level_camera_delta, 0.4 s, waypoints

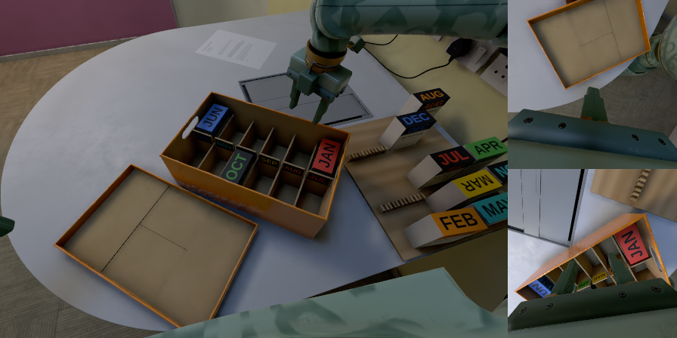R 118 366 394, -5 100 4, 73 6 -68, 56. L -367 321 107, 26 97 -3, 45 -14 -88, 0. Base. Head -11 57. Camera 545, 0 84 54, 100 0 0

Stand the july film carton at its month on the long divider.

R651505466497527497500 L500500500500500500500
